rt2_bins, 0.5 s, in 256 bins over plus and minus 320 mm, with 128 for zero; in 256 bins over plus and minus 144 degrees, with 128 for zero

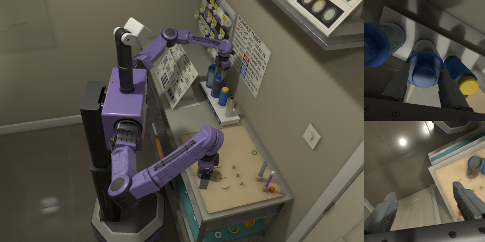R 380 -409 400, 0 0 -100, 0 100 0, 94. L 564 484 204, 1 0 -100, 53 -85 0, 50. Base. Camera 230 -1068 1366, 5 70 -72, 100 -1 7

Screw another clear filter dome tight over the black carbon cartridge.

0 128 128 128 128 128 128 0 128 128 128 128 128 152 228 128 128 128
